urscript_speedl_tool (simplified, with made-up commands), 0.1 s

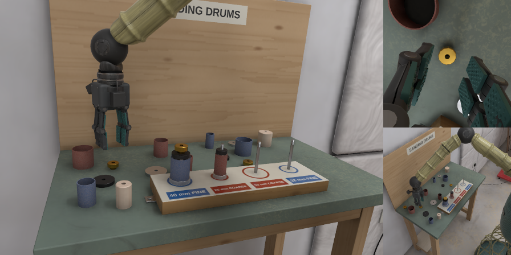R -195 236 697, 0 100 0, 77 0 64, 44. Camera 1180, 1 27 96, 100 -5 0

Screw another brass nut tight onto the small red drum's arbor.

speedl(in_tool([-0.005, -0.001, 0.046, 0.00, 0.00, 0.00]), a=5)
rq_move(154)
